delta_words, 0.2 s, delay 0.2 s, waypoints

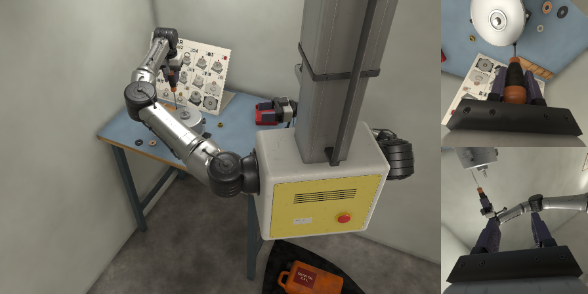R 122 914 1132, -99 0 -10, 10 0 -99, 56. L -229 851 1288, 0 100 0, -99 0 16, 29. Base. Camera 1922, -3 69 72, 100 4 0

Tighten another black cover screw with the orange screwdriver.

R left 1 ccw 1 L left 1 ccw 57 close 5 B500500500
